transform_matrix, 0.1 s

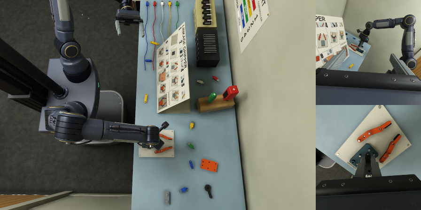R 512 -307 867, 1 0 -100, 75 -67 0, 12. L 419 199 1085, 16 -98 -7, -91 -18 37, 110. Base. Camera 542 -432 1917, 0 30 -96, 100 -3 -1
right matrix: 0.665 0.746 0.007 0.512 0.746 -0.665 0.001 -0.307 0.006 0.005 -1.000 0.867; gripper: 0.012
left matrix: 0.377 -0.912 0.163 0.419 -0.003 -0.178 -0.984 0.199 0.926 0.371 -0.070 1.085; gripper: 0.110
base: 0.000 0.000 0.000

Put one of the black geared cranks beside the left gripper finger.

right matrix: 0.721 0.693 0.006 0.514 0.693 -0.721 0.000 -0.273 0.005 0.004 -1.000 0.858; gripper: 0.000
left matrix: 0.376 -0.912 0.164 0.419 -0.003 -0.178 -0.984 0.200 0.926 0.370 -0.070 1.085
